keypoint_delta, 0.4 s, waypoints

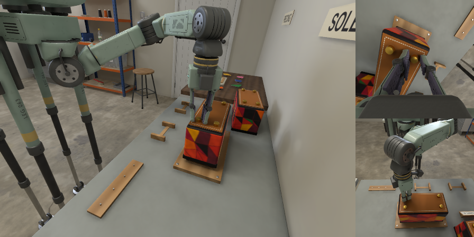R 79 242 451, 0 100 0, -100 0 -2, 24. Base. Camera 1209, 3 49 87, 100 -6 0

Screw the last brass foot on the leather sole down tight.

R500500500488500499512500500 B500500500
